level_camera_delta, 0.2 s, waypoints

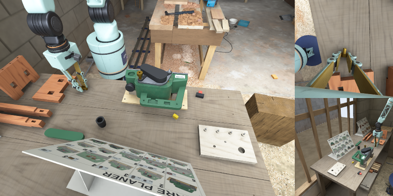R -397 555 558, 0 100 0, -41 0 -91, 24. Camera 582, -3 77 64, 100 4 0

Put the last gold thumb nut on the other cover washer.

R500486500500500501476
